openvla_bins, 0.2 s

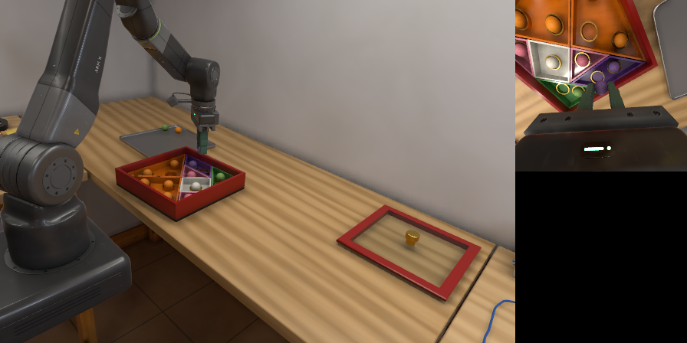R -169 -72 1122, -9 89 44, -36 -44 82, 26. Base. Camera 538, 9 -89 -44

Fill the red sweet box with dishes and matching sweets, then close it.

132 136 128 128 128 128 54 128 128 128
